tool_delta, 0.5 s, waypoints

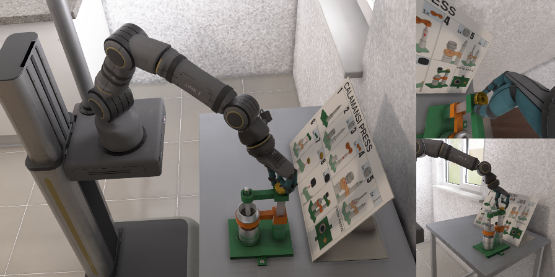R 110 853 668, 0 100 1, 74 0 -67, 15, tips 11 19 104, 13 57 105, 5 38 53. Base. Camera 1896, -5 71 70, 100 8 0

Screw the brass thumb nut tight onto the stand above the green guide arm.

R500501500500500512485t504512498i502490498m500500500 B500500500
